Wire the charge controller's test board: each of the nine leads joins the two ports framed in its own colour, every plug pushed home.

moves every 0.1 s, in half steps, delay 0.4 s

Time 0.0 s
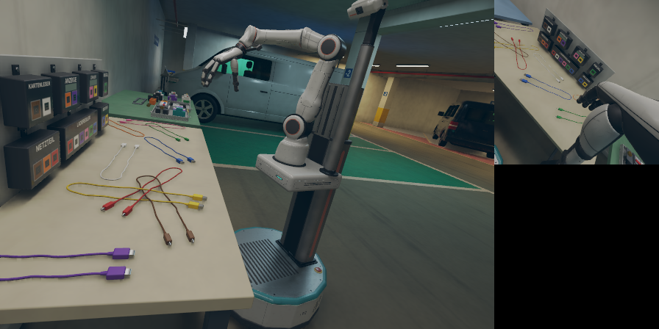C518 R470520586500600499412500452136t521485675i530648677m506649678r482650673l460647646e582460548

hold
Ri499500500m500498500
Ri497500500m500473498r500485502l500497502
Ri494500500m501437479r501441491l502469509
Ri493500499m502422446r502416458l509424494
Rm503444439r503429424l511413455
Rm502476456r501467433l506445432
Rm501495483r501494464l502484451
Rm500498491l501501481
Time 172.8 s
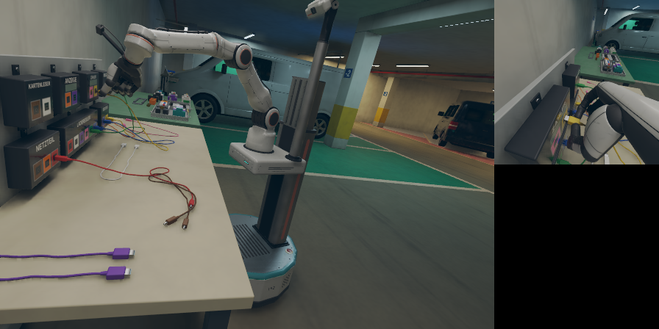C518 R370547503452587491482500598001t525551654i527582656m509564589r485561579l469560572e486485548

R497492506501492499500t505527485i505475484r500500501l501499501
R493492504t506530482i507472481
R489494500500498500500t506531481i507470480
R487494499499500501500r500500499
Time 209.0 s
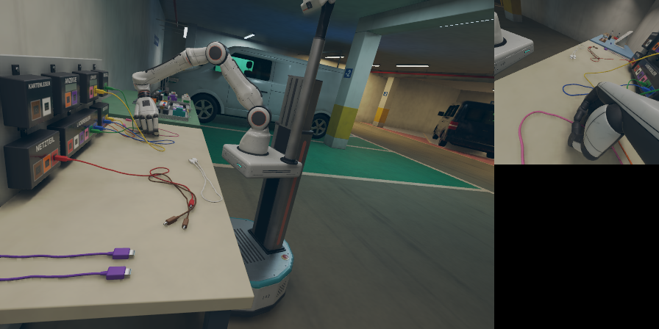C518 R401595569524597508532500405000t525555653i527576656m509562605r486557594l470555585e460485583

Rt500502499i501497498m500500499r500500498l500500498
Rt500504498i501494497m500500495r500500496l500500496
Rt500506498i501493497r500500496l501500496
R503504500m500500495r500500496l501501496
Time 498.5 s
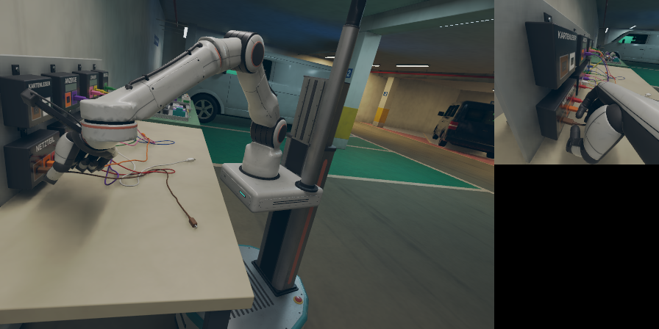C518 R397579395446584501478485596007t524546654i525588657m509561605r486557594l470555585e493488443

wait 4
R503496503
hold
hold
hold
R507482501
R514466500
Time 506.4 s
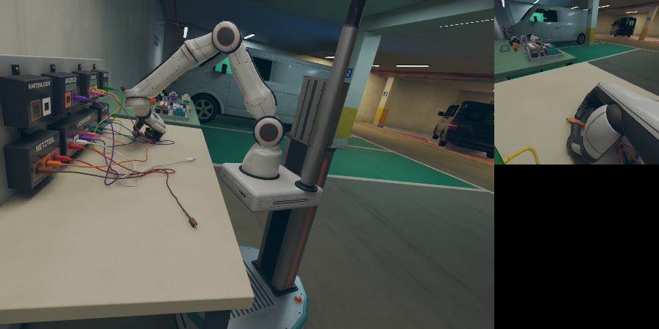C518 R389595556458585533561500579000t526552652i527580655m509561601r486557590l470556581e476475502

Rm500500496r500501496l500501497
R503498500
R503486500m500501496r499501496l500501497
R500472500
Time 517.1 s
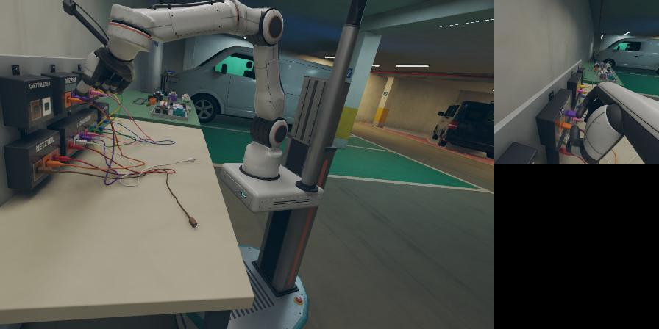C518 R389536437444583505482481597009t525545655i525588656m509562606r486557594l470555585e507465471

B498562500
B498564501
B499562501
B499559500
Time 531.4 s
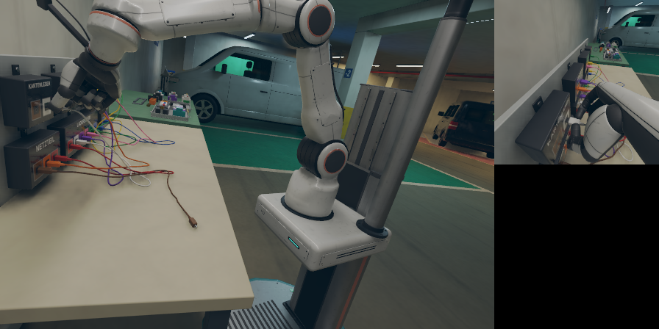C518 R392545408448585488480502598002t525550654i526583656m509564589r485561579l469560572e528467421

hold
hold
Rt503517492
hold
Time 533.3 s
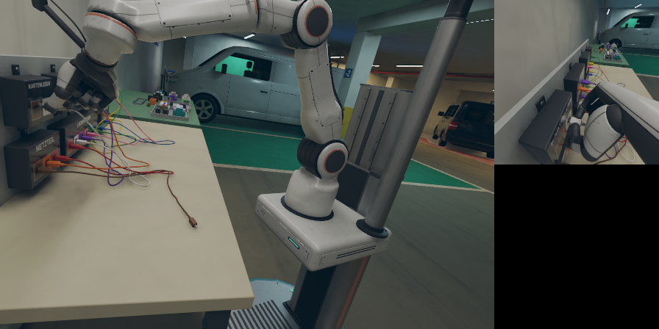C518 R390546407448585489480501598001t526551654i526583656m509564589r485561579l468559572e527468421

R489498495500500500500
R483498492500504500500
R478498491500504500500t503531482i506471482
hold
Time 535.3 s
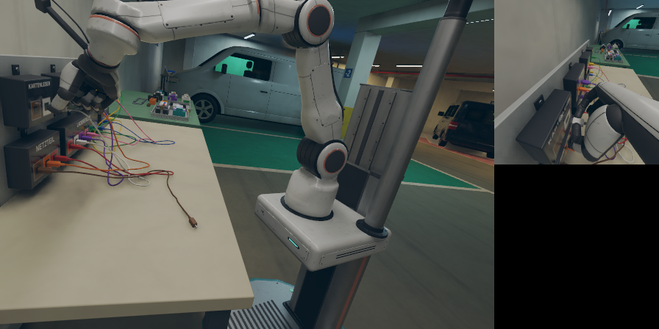C518 R391546408448585489479500598001t524552654i527583657m509565586r485562577l468560570e528468421

R507498501t503513494i502486493r500500501l501500501
R530500503t503511495i502488494
R554504504501498501500t503510495i502489494l501500501
R571518492503494503500
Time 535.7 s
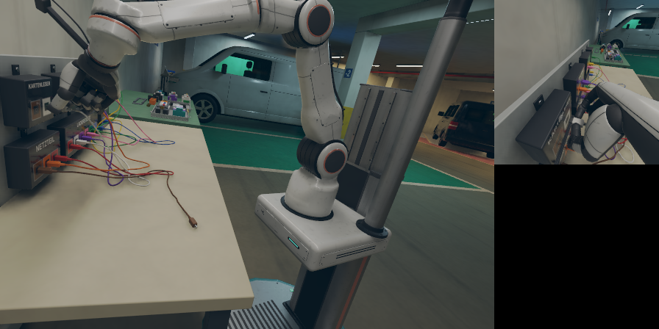C518 R391546408448585489479500598001t524551654i526583656m509565588r486562578l468559571e528467421

R577538476501490501500t503512494i502487493
R571556462501488501500t503514494i502486493
R558562453501486501500t503516493i503484492
R547568450501486499500t503517492i503483491
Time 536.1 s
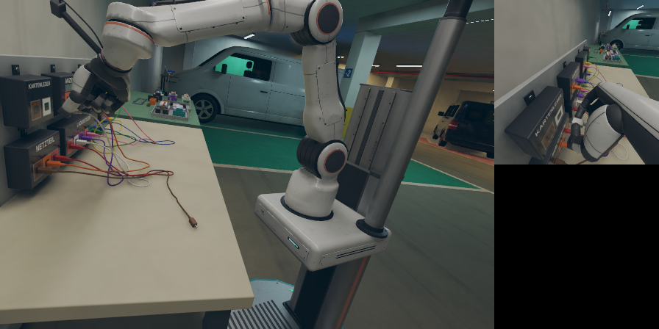C518 R401548407447584488476499597002t525551654i526583656m509565588r486561579l469560572e536464424

R542570449500486497500t503519491i503481490
R537574449499486499500i503482490
R532576451499488499500t503517492i503484491
R527580454497488497500t503516493i503485492
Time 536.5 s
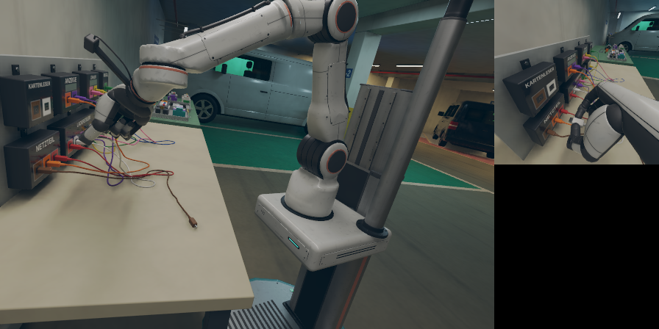C518 R414561397448584484467497594001t525551654i526583656m509565588r486561579l469559572e542462423

R521576460496490496500i502484491
R516566474498494496500t503518491i504482490
R510550487498496496500
R503536497t503516492i503484491
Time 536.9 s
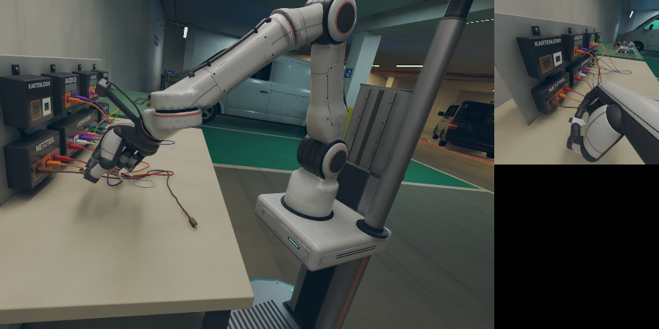C518 R421576387449584480459497591001t525551654i526583656m509565588r486561579l469559572e539464419

R501528501t503517492i500483490
R501520501t503516493
R501514501t503512495i502488494r500501499l500500499
R501510501t502507497i501492496m500500499l500501499
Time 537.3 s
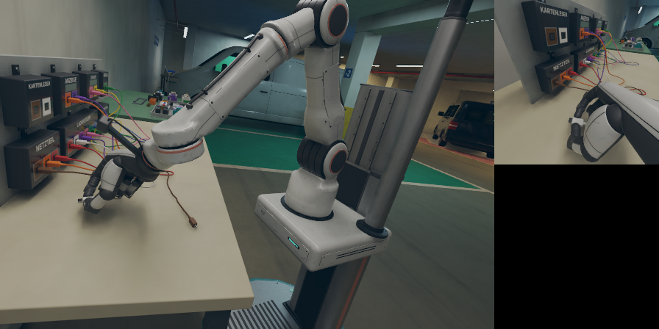C518 R424590381452585477456500590001t525551654i529583656m509565588r486561579l469559572e534467414

R500506503
Rt500508497m500499500r499500500l501500500
R501498501t500509496i502491496l501499501
Rt500506497i501495497m500499505r500498503l501499502
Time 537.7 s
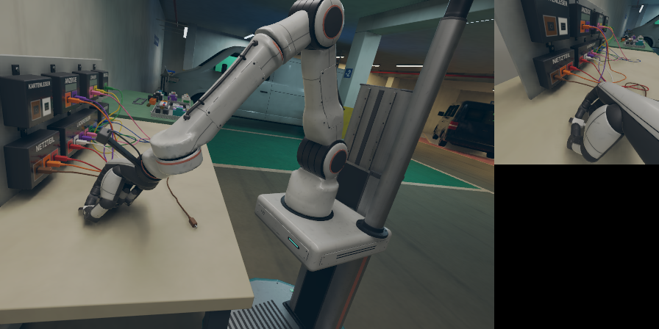C518 R424595381453585476455500590002t525551654i526583656m509565588r486562579l468559572e531469412

Rt500499499i500501499m500497510r501495506l501497506
Rt500494500i499506500m500499510r500498509l501498508
Rt500494501i499506501m499500509r500498511l501497510
Rt500494501i499505501m499500507r500499508
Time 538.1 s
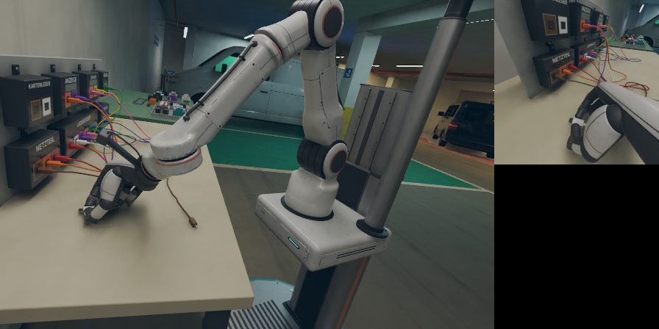C518 R424595381453585476455500590002t525550654i526583656m509564589r485561579l468559572e531469411

Rm500500507l501498504
R500498503t499497501m500500503r500500502l501500502
R503498503t500500501i500501501m500501502
R512498508t500501500m500500501r500500501
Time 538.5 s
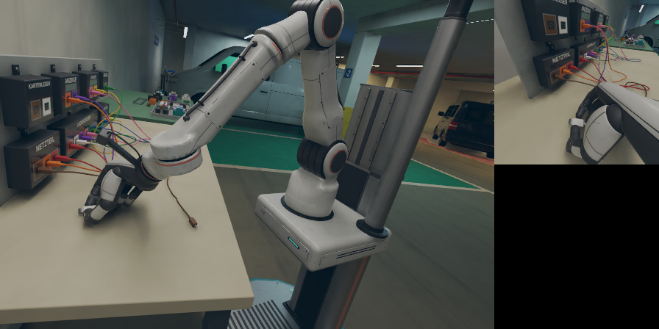C518 R424595381453585476455500590010t525544654i525589656m509562601r486557591l469556583e531469411

R522496512t500502500
R527496515
R526498513i500499499
R514498508
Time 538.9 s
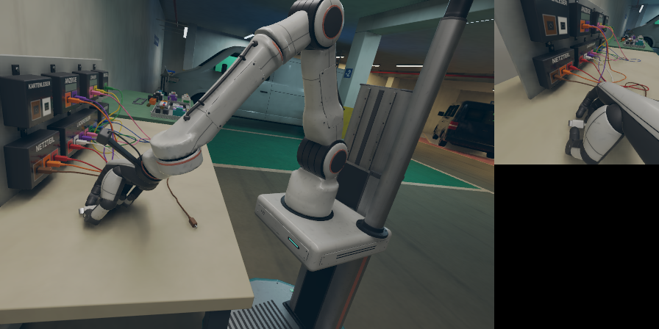C518 R424594382453585476456500590012t525543655i525590657m509562605r486557593l470555585e531469412

hold
hold
hold
hold
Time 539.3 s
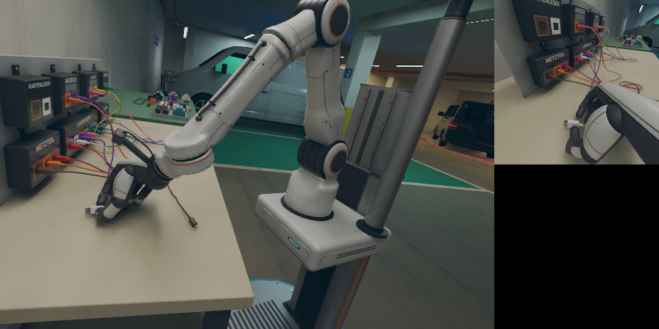C518 R429594384452585476455500590010t525544655i525590657m509562605r486557594l470556585e535467414

R506498503500488500500
R511498505500478500500
R514498505500474500500
R513498504500476500500
R509498503500486500500
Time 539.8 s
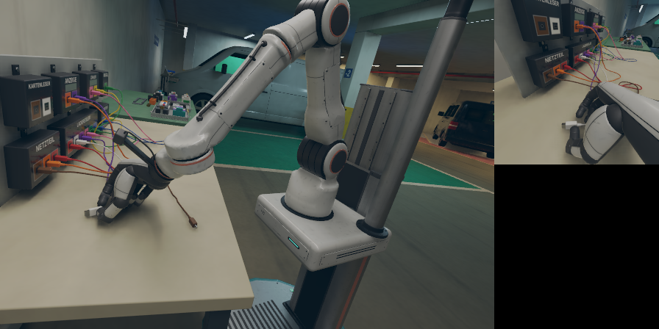C518 R429594384453585476456500590010t525544655i525590656m509562605r486557594l470556585e535467414

hold
hold
hold
hold
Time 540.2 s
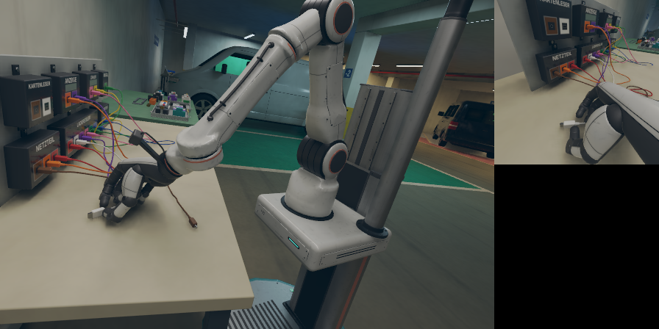C518 R432594384458585469440500580010t525544655i525590656m509562605r486557594l470556585e538464419

hold
R506500503500486500500
R509500503500476500500t500502500i500497500
R509500505499482501500t500504500i500495500
hold
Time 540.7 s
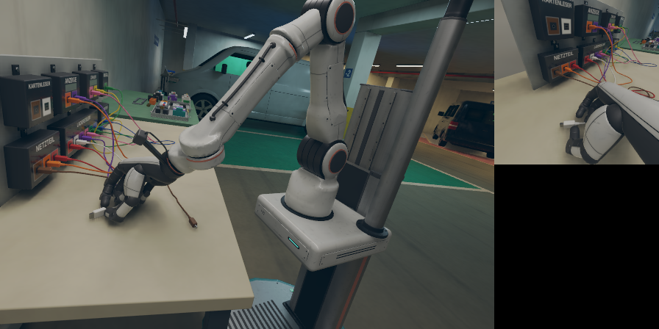C518 R432594384458585468439500579010t525544655i525590656m509562605r486557594l470556585e539464419

R501498501500500500500t500504500i501495500
Ri501495500
Rt500503500i501495500
Rt500503500i500495500
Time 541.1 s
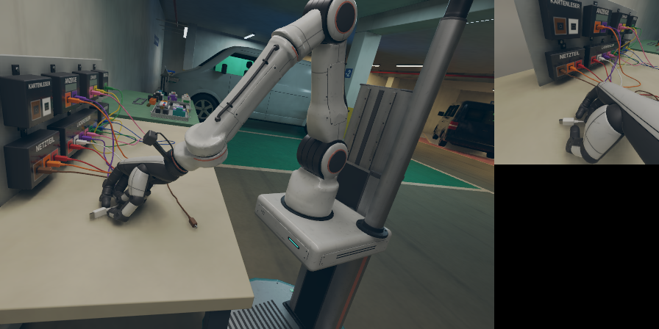C518 R434594384462585462429500571006t525546655i525587657m509561605r486557594l470556585e540463422

Rt500504500i500495500
Rt500504500i500495500
Rt500504500i500499500
Rt500503498i501496498
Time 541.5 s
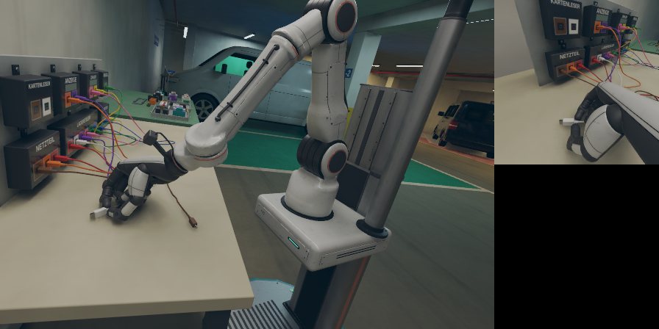C518 R434594384462585463430500571000t525550655i526581657m509561605r486557594l470556585e541463422

Rt501511494i502489494m500500496r500501496l500500497
Rt502517490i503482490r500500496l501500496
Rt503519489i504481488m500500495r500500496
Rm500500495r500500496l501501496
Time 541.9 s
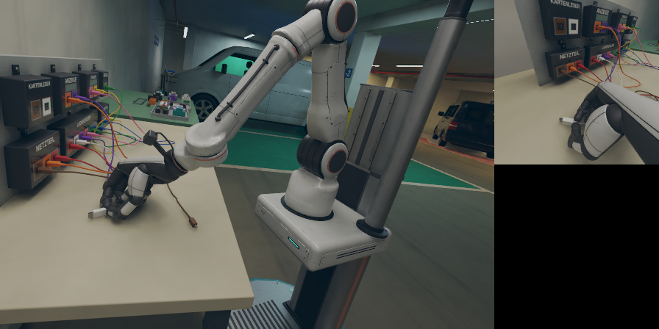C518 R434594384462585463430500571000t525554656i526578657m509561605r486557594l470556585e541463422

Rt503519489i501480487r500500496
Rm500500496r500501496l501501497
R501492501t503517491i504482489m500500496r500501496l500501497
R501482501t502513494i502486492m500500496r500501496l500501497
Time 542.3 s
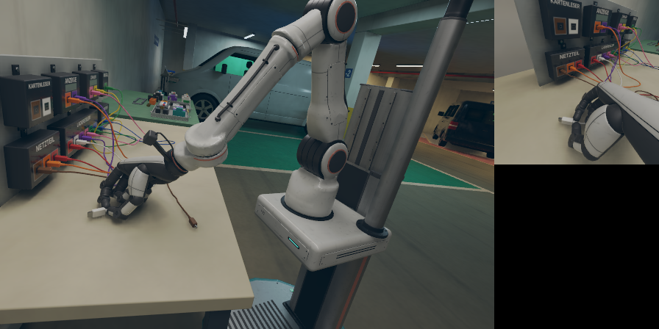C518 R434594384462585463430500571000t524554655i527577657m509562599r486557589l470556580e541463422

R500470503t502509496i502490494m500500496r499501496l500501497
R500466503m500500496r499501496l500501497
R501476501m500501496l500501497
Rr500502498l500501498
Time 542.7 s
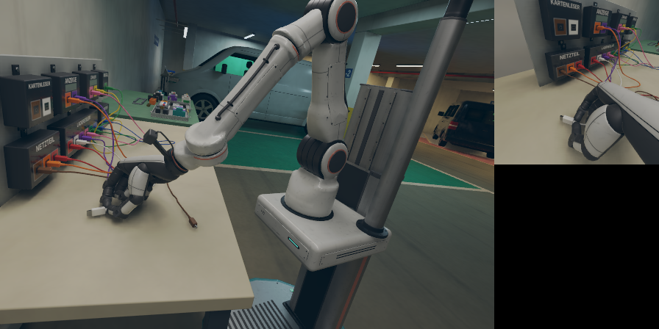C518 R434593384462585463430500571000t524554655i526577658m509562594r486558584l470557576e542462423

Rm500502498l500501499
hold
hold
R499476504497508500500
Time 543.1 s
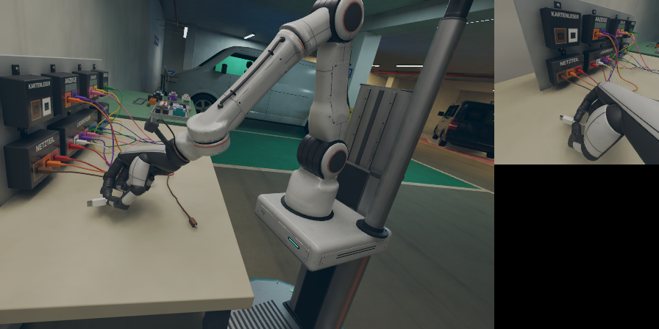C518 R434588385462585463430500571000t524554655i526577658m509563589r486559580l469559572e545461425

R496454507496516499500
R490442510496522496500t502510495i502489493r499501500
R483440515491526492500t502512494i502487492
R478444518488528486500t502514493i503485491
R475444521485528483500t502516492i503484490
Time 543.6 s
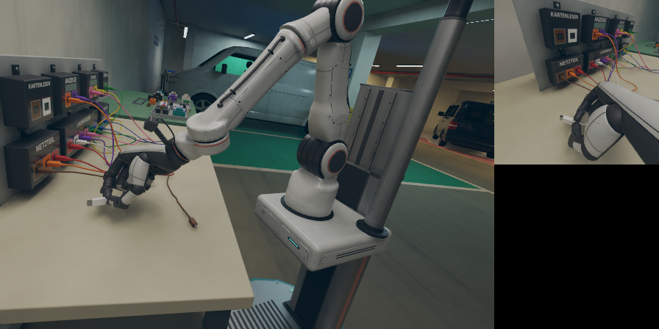C518 R433585385461584463433501574000t524554655i526577658m509564588r486560580l469559572e548461426

R474448522480528481500t502516491i503484490
R472450523475526480500t502518490i500483489
R473454526472524477500t502517491i497486491m500500501
R471456528468522476500i501484490
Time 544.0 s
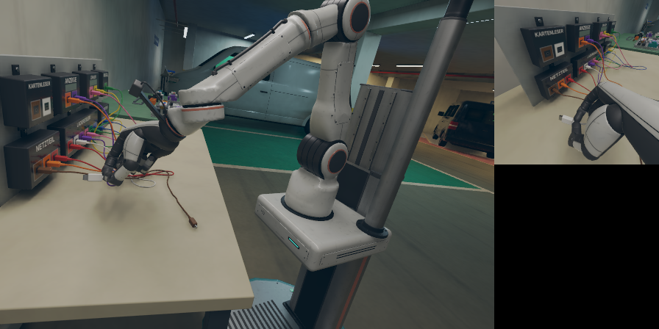C518 R430574388459585465447509584000t525555654i527576657m509564588r485561580l469560572e550460428

R470458529464518477500t504518491i502483490
R470460529461516480500
R471462531457512482500t505519490i503482489
R471466531454510484500
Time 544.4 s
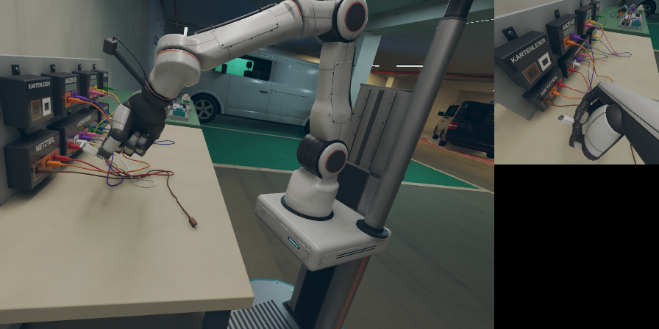C518 R424562393466583456471535589000t523556654i528574656m509564589r485561580l469560572e547460429

R470470532453508489500
R470474529453506492500
R471478528453504494500
R471482528450502497500
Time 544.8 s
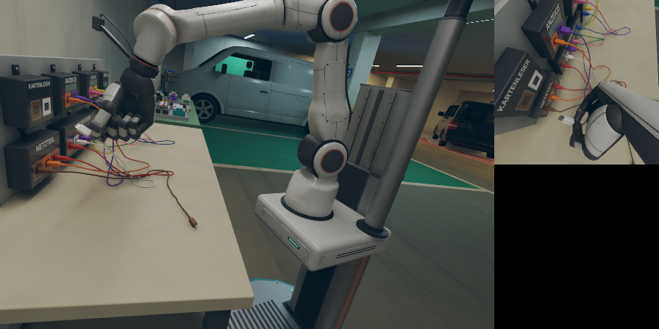C518 R417553397472571435489565575000t522556655i528574657m509564589r485561580l469560572e541462432

R468488528450502500500
R468492525453504503500
R474498519462504505500
R481504515473504505500
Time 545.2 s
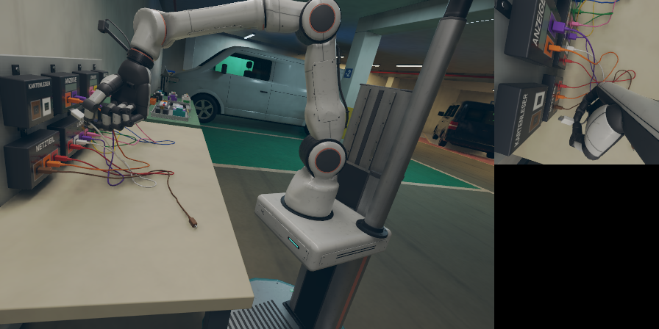C518 R411547401472549418496585552000t522556655i528574657m509564589r485561580l469560572e536463436

R490504507484502502500
R499502501
hold
R503500500500502500500
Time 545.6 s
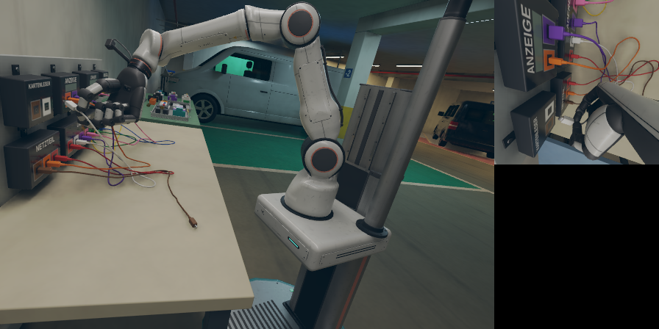C518 R403543406469516406495598519000t522556655i528574657m509564589r485561580l469560572e525468443

hold
hold
hold
hold
